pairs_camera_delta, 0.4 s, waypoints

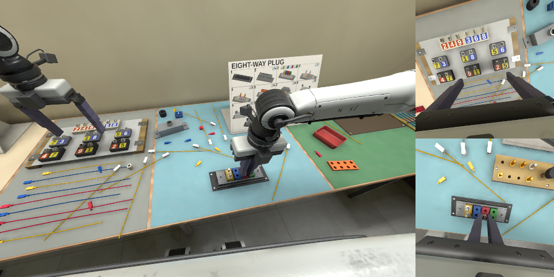R 129 110 467, 0 64 77, 98 -14 11, 15. L -432 -27 467, 0 65 76, 100 -8 6, 128. Base. Head -6 50. Camera 486, 0 -64 -76

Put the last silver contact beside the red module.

R: position x=+19 y=-58 z=-4 rotation rx=+0.0 ry=+0.0 rz=+0.1 | L: position x=+0 y=+0 z=+0 | head pan=+0.1 tilt=+0.0
